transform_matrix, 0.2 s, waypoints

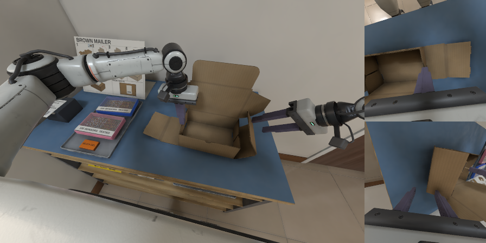R 513 -234 90, 31 55 -77, 5 81 59, 64. L 475 86 81, 2 -9 -100, 5 99 -9, 0. Base. Head 12 50. Camera 143 16 479, 63 13 -77, 21 -98 0
right matrix: -0.948 0.047 0.314 0.513 0.222 0.805 0.550 -0.234 -0.227 0.591 -0.774 0.090; gripper: 0.064
left matrix: -0.998 0.054 0.017 0.475 0.052 0.994 -0.091 0.086 -0.022 -0.090 -0.996 0.081; gripper: 0.000
base: 0.000 0.000 0.000
head: 0.210 0.874

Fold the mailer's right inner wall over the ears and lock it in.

right matrix: -0.956 0.051 0.288 0.515 0.197 0.842 0.502 -0.193 -0.217 0.536 -0.816 0.090; gripper: 0.054
left matrix: -0.999 0.040 -0.003 0.473 0.040 0.995 -0.087 0.085 0.000 -0.087 -0.996 0.067
